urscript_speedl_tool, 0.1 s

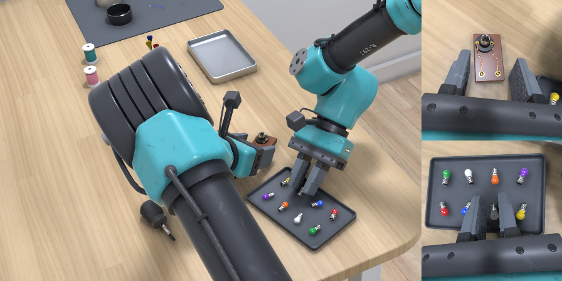R 83 846 808, -48 66 -58, -77 0 64, 20. L 2 850 911, 54 53 65, 77 0 -64, 54. Camera 873, -6 67 74, 100 9 0

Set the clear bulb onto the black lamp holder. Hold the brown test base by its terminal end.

speedl(in_tool([0.000, 0.000, 0.000, 0.00, 0.00, 0.00]), a=5) # right
rq_move(202) # right
speedl(in_tool([0.000, 0.000, 0.000, 0.00, 0.00, 0.00]), a=5) # left
rq_move(109) # left
